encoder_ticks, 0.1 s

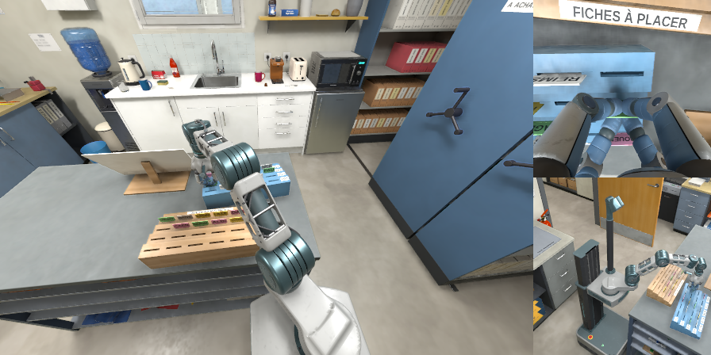R joints -35 3 41 63 1 72 -21, 622 361 115, 5 3 -100, 61 79 5, 3, tips 0 -11 157, 11 0 157, 0 11 157, -11 0 157. Torso joints 589. Base. Camera 21 156 704, 71 -6 -70, -9 -100 0
1648,2083,2519,2767,2054,2869,1814,3,0,-11,157,11,0,157,0,11,157,-11,0,157,589,0,0,2048

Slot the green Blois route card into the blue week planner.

1648,2083,2521,2780,2054,2853,1814,0,0,-1,152,-4,0,149,0,-3,149,3,0,149,589,0,0,2048
